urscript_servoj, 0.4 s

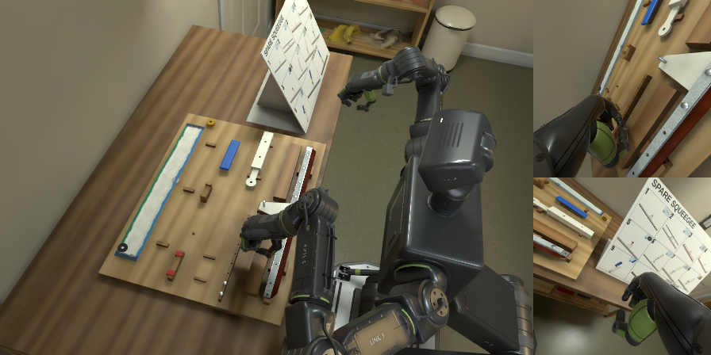R joints 144 93 -85 140 -78 110 -124, 256 -346 89, 0 1 -100, 98 -20 0, 7, tips 17 31 106, 18 63 108, 6 43 74, -10 40 66, -22 39 60. L joints 124 46 -93 128 80 -96 59, 404 182 64, 8 37 -93, -98 21 0, 0, tips 17 -35 106, 19 -54 108, 7 -45 66, -10 -41 59, -22 -41 53. Torso joints 198. Base. Camera 289 621 945, 13 -59 -79, -96 -27 4
servoj([2.5113, 1.6313, -1.4765, 2.4353, -1.3570, 1.9254, -2.1563]) # right
rq_move(236) # right
set_thumb([0.017, 0.031, 0.106]) # right
set_index([0.018, 0.063, 0.108]) # right
set_middle([0.006, 0.043, 0.074]) # right
set_ring([-0.010, 0.040, 0.066]) # right
set_little([-0.022, 0.039, 0.060]) # right
servoj([2.1720, 0.8073, -1.6242, 2.2410, 1.3985, -1.6780, 1.0342]) # left
rq_move(255) # left
set_thumb([0.017, -0.035, 0.106]) # left
set_index([0.019, -0.054, 0.108]) # left
set_middle([0.007, -0.045, 0.066]) # left
set_ring([-0.010, -0.041, 0.059]) # left
set_little([-0.022, -0.041, 0.053]) # left
set_torso([0.198])
set_base([0.000, 0.000, 0.0000])

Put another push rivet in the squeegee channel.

servoj([2.5119, 1.6295, -1.4761, 2.4353, -1.3561, 1.9253, -2.1544]) # right
rq_move(234) # right
set_thumb([0.017, 0.031, 0.107]) # right
set_index([0.018, 0.063, 0.107]) # right
set_middle([0.006, 0.044, 0.074]) # right
set_little([-0.022, 0.039, 0.059]) # right
servoj([2.1878, 0.6651, -1.5730, 2.3068, 1.5060, -1.7368, 1.2402]) # left
rq_move(254) # left
set_thumb([0.018, -0.037, 0.105]) # left
set_index([0.020, -0.051, 0.106]) # left
set_base([0.000, 0.000, -0.0001])
